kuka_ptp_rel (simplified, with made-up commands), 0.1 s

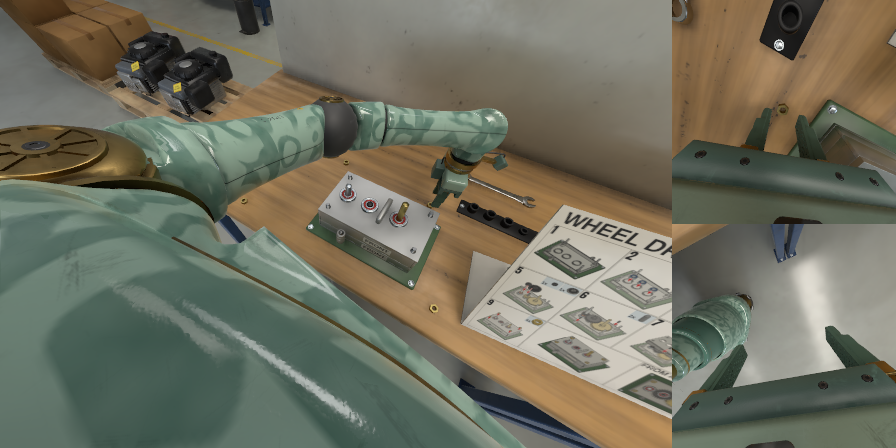R joints 170 38 108 132 29 10 -110, 120 -527 129, 0 -1 -100, 1 -100 1, 110. L joints 75 9 -79 57 101 -102 12, 563 69 47, 0 0 -100, -92 -38 0, 35. Torso joints 369. Base. Head 40 60. Camera 106 43 539, 38 32 -87, 64 -77 0

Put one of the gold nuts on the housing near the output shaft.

L: PTP_REL {A1 -0.38, A2 -0.36, A3 0.06, A4 -0.84, A5 -0.54, A6 0.55, A7 -1.69}
